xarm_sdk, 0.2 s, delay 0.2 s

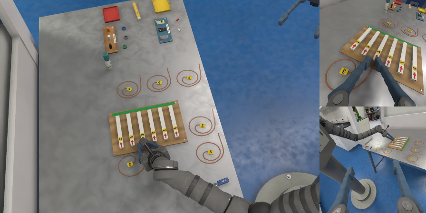R 349 -306 286, 17 89 -43, 98 -21 -6, 124. L 756 242 25, 64 -47 -62, -59 -81 1, 13. Camera 340 752 1326, 28 -45 -85, -91 -42 -8
right.set_servo_cartesian([349.4, -306.3, 285.7, -171.9, -64.4, 70.5])
right.set_gripper_position(850)
left.set_servo_cartesian([756.3, 242.3, 24.9, 179.5, -52.0, -35.5])
left.set_gripper_position(88)

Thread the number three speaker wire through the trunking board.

right.set_servo_cartesian([349.4, -306.4, 285.7, -171.8, -64.4, 70.4])
left.set_servo_cartesian([753.0, 244.6, 29.7, 179.6, -52.1, -36.6])
left.set_gripper_position(192)
